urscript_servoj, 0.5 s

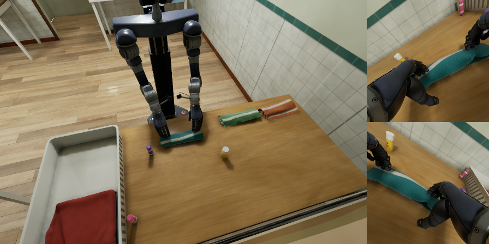R joints -34 19 25 102 -5 -74 9, 531 -86 858, 11 18 -98, 99 -1 11, 79, tips 15 -1 124, 21 93 126, 4 93 125, -12 94 122, -27 91 108. L joints 6 19 -24 102 2 -75 23, 532 81 860, 11 -18 -98, -99 1 -11, 79, tips 15 1 125, 21 -94 125, 4 -93 126, -13 -94 122, -27 -92 108. Torso joints 555. Base. Camera 1124 -126 1733, -58 15 -80, 26 97 -1
servoj([-0.5954, 0.3244, 0.4438, 1.7810, -0.0822, -1.2956, 0.1626]) # right
rq_move(45) # right
set_thumb([0.015, -0.001, 0.124]) # right
set_index([0.021, 0.093, 0.126]) # right
set_middle([0.004, 0.093, 0.125]) # right
set_ring([-0.012, 0.094, 0.122]) # right
set_little([-0.027, 0.091, 0.108]) # right
servoj([0.1049, 0.3317, -0.4195, 1.7747, 0.0365, -1.3017, 0.3954]) # left
rq_move(46) # left
set_thumb([0.015, 0.001, 0.125]) # left
set_index([0.021, -0.094, 0.125]) # left
set_middle([0.004, -0.093, 0.126]) # left
set_ring([-0.013, -0.094, 0.122]) # left
set_little([-0.027, -0.092, 0.108]) # left
set_torso([0.555])
set_base([0.000, 0.000, 0.0000])

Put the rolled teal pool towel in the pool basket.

servoj([-0.5038, 0.5765, 0.4354, 1.5791, -0.1275, -1.4641, 0.0892]) # right
rq_move(48) # right
set_thumb([0.015, 0.001, 0.124]) # right
set_index([0.021, 0.094, 0.125]) # right
set_little([-0.027, 0.095, 0.107]) # right
servoj([0.0673, 0.5793, -0.3784, 1.5679, 0.1566, -1.4624, 0.4101]) # left
rq_move(49) # left
set_thumb([0.015, -0.001, 0.125]) # left
set_index([0.021, -0.093, 0.125]) # left
set_middle([0.004, -0.094, 0.126]) # left
set_little([-0.028, -0.094, 0.107]) # left
